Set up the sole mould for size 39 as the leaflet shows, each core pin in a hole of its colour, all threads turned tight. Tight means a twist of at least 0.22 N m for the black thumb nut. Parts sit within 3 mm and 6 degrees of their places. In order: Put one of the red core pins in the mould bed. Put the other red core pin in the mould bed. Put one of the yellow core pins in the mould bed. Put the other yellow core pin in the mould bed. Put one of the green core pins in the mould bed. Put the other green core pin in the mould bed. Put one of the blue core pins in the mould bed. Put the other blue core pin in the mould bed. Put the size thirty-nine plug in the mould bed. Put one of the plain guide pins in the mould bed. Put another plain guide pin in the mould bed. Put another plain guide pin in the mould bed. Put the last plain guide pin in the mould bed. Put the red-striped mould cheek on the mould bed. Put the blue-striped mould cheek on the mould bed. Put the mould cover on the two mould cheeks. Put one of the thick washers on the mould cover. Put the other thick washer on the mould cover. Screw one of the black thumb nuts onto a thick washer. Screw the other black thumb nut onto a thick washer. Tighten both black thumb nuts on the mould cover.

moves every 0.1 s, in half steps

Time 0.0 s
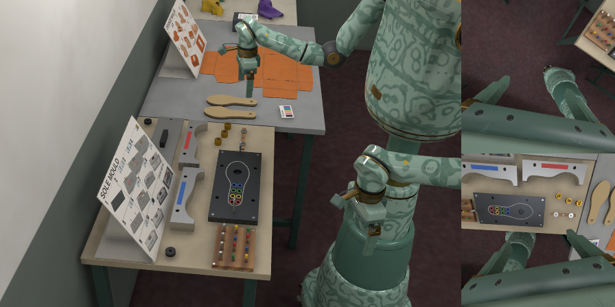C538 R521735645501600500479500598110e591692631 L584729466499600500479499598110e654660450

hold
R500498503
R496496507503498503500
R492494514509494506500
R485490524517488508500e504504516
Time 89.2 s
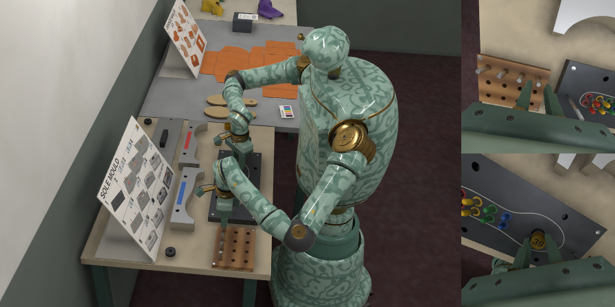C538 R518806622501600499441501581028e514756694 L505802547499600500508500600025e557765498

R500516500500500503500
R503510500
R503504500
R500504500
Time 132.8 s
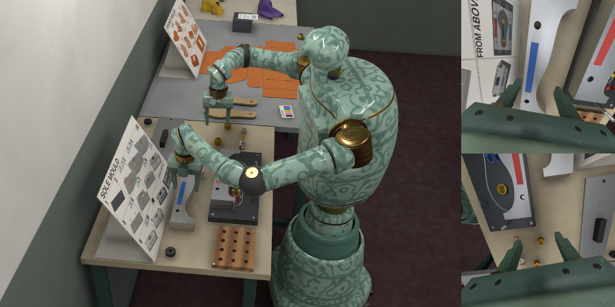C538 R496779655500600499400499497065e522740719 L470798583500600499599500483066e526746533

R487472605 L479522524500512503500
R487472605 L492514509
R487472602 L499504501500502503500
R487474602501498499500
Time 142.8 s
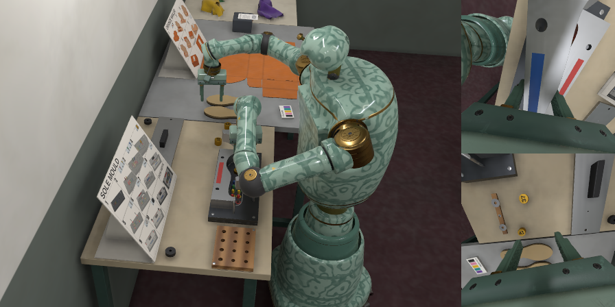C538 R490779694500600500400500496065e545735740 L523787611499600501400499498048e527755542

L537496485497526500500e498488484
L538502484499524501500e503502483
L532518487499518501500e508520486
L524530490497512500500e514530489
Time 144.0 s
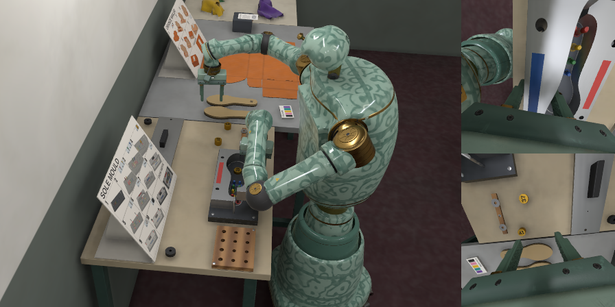C538 R490779694500600500400500496065e546735740 L532798607499600500402499520048e532765538

R503498500 Le492490500
Le494490497
Le496490496
L501490499e496492496
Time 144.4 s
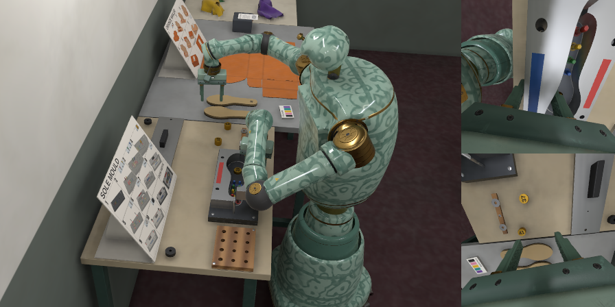C538 R490779694500600500400500496065e546735740 L532797607499600500402499521048e532765538

L501494499e496494496
L500498500e499498499
L501502501e500500497
L501500501e500500497
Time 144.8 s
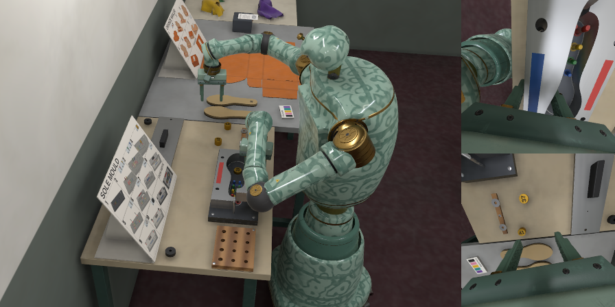C538 R490779694500600500400500496065e546735740 L532799607499600500402499521048e533766538

L500498500e497498497
L497494500e496496499
Le496494499
L500490500e493490499
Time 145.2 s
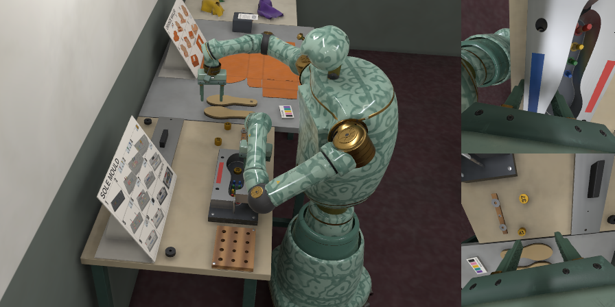C538 R490779694500600500400500496065e546735740 L531801607499600500402499521048e534768538

Le494490497
Le494490497
Le494490497
Le494490497
Le494490497
Le494490497
Le494492497
L501492501499502501500e494494497
L501494501e497496500
L501498501e499498499
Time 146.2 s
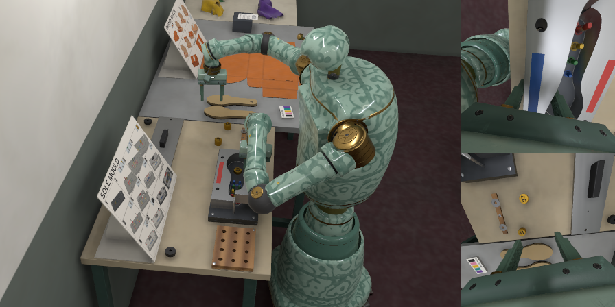C538 R490779694500600500400500496065e546735740 L531801607499600500402499521048e534768538

L500498500e499498496
Le496496496
Le494492497
Le493490499
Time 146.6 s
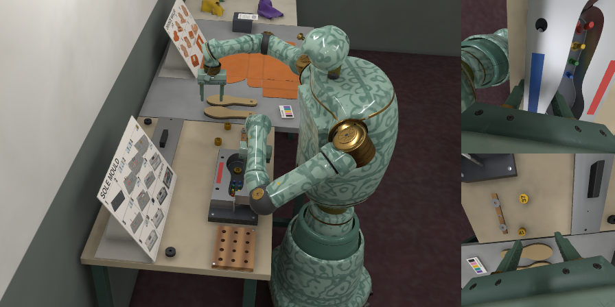C538 R490779694500600500400500496065e546735740 L531802607499600500402499521048e535769538

Le491490497
Le491490497
Le491490497
L501490501e493492499
Le493492499
Le493490496
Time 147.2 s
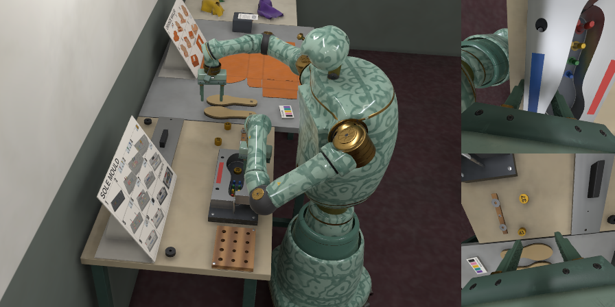C538 R490779694500600500400500496065e546735740 L531803608499600500402499521048e535770538

Le493490496
Le493490496
Le493490496
Le493490496
L500492500e493492496
L500498500e499498496
L501506499e504508496
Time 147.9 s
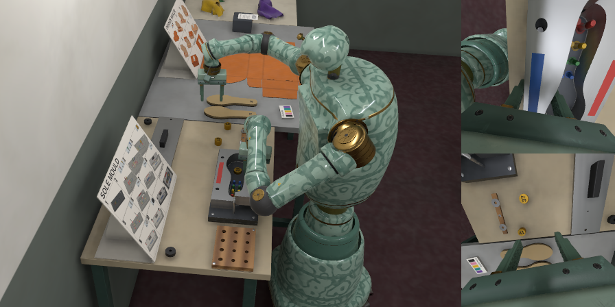C538 R490778694500600500400500496065e546735740 L531804608499600500402499521048e536770538

L501512499e508512497
L503514500e508512497
L500508500e506506497
L500504500e501502499
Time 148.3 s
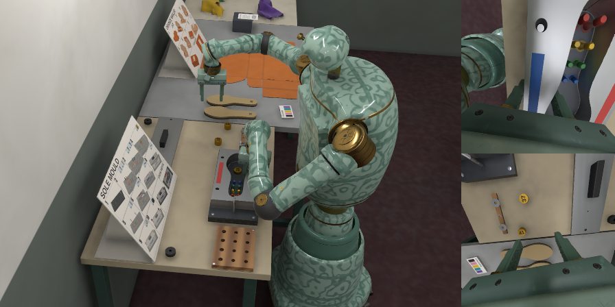C538 R490778694500600500400500496065e546735740 L531809607499600500402499521048e539775538

L501500501e499500499
L503496500e497498497
Le494494497
Le494494497
Le494494497
Le494494497
Le494494497
Le494494497
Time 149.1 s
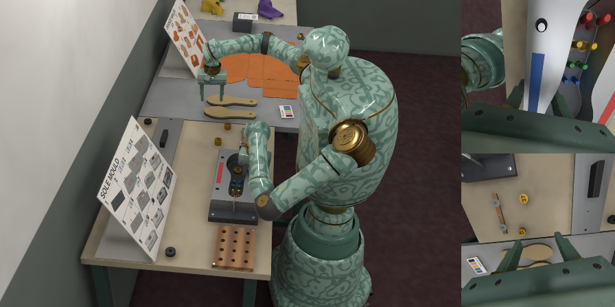C538 R490779694500600500400500496065e546735740 L531809608499600500402499521048e540776538

R500498500 L500502500500500500511e494494497
R491496494500494500500
R476498488500486500540
R453512479500470500540
